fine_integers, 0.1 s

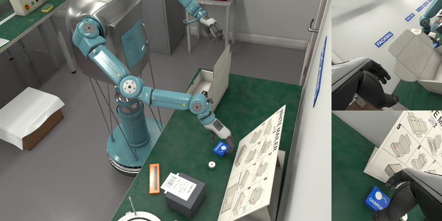R 680 -305 839, 0 0 -100, 96 -28 0, 67, tips 15 6 124, 21 87 125, 4 88 125. L 483 238 1001, 52 -25 -82, -68 46 -57, 39, tips 15 -20 124, 21 -74 125, 4 -73 126. Base. Camera 907 -1127 1880, -36 62 -69, 91 41 -10
67978,-30519,83876,25134,18843,-6,6701,1506,557,12441,2130,8723,12541,373,8792,12521,48312,23788,100069,-12898,23683,-6956,3891,1509,-1988,12411,2131,-7425,12522,444,-7334,12576,0,0,0

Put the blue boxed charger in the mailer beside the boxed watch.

68028,-30468,81890,25117,18837,8,5805,1506,1011,12441,2130,8217,12541,374,8282,12521,48297,23774,100059,-12895,23683,-6962,3901,1499,-2002,12411,2128,-7430,12519,446,-7340,12572,0,-13,-3
